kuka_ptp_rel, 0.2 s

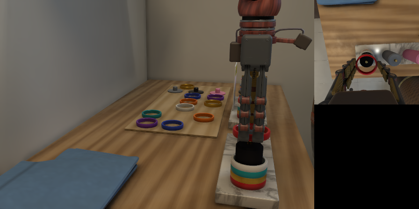R joints -44 20 32 92 1 36 49, 432 394 153, -1 1 -100, -10 -100 -1, 71. Torso joints 314. Base. Camera 505 1030 372, 17 -95 -27, -98 -18 -1

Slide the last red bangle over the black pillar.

PTP_REL {A1 0.08, A2 0.94, A3 0.46, A4 -0.39, A5 0.03, A6 -1.00, A7 -0.11}
GRIP(63.2)
